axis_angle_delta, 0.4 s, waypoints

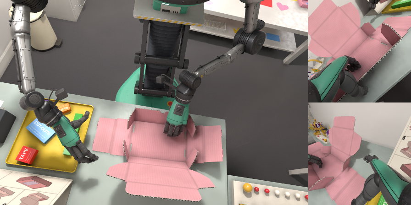R 512 -232 849, -25 59 -77, 94 34 -4, 96, tips 15 -36 106, 22 130 107, 4 130 108, -13 130 104, -31 125 83. L 416 50 776, 3 1 -100, -97 23 -3, 62, tips 15 -8 124, 21 -85 125, 4 -86 125, -13 -86 122, -28 -88 109. Base. Camera 680 -75 1524, -43 7 -90, -6 99 10

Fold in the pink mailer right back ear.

right position: 1.4 1.3 0.6; rotation: 0.59 0.50 -0.63 18.3; thumb: 0.0 0.0 0.0; index: 0.0 0.0 -0.1; middle: 0.0 0.0 0.0; ring: 0.1 0.1 0.0; little: 0.0 0.0 0.0
left position: -0.2 0.0 -0.7; rotation: 0.13 0.99 -0.05 1.4; gripper: 6.3; thumb: 0.0 0.1 0.0; index: 0.0 0.1 0.0; middle: 0.0 -0.2 0.1; ring: 0.0 0.0 0.0; little: 0.0 0.0 -0.1
base: 0.0 0.0 0.0
